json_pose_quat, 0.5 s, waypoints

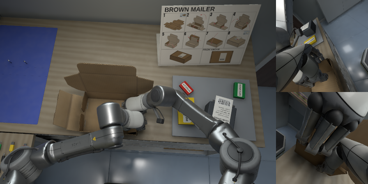R 617 -85 896, -1 0 -100, -5 100 0, 39, tips 14 21 134, 25 76 135, 6 76 134, -11 74 130. L 541 -77 961, 0 23 -97, -20 95 22, 48, tips 13 -18 134, 25 -84 135, 6 -80 134, -11 -85 132. Base. Camera 378 -117 1882, 33 2 -94, 6 -100 0
{"right": {"position": [0.617, -0.085, 0.896], "rotation": [0.003, 0.025, -1.000, -0.002], "gripper": 0.039, "thumb": [0.014, 0.021, 0.134], "index": [0.025, 0.076, 0.135], "middle": [0.006, 0.076, 0.134], "ring": [-0.011, 0.074, 0.130]}, "left": {"position": [0.541, -0.077, 0.961], "rotation": [0.010, -0.102, 0.988, 0.114], "gripper": 0.048, "thumb": [0.013, -0.018, 0.134], "index": [0.025, -0.084, 0.135], "middle": [0.006, -0.080, 0.134], "ring": [-0.011, -0.085, 0.132]}, "base": [0.000, 0.000, 0.000]}

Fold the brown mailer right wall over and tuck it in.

{"right": {"position": [0.618, -0.085, 0.895], "rotation": [0.004, 0.017, -1.000, -0.001], "index": [0.025, 0.075, 0.136], "middle": [0.006, 0.076, 0.135]}, "left": {"position": [0.543, -0.060, 0.973], "rotation": [0.005, -0.098, 0.987, 0.130], "gripper": 0.075, "thumb": [0.011, -0.007, 0.134], "index": [0.024, -0.098, 0.135], "middle": [0.007, -0.106, 0.137], "ring": [-0.011, -0.095, 0.132]}, "base": [0.000, 0.000, 0.001]}
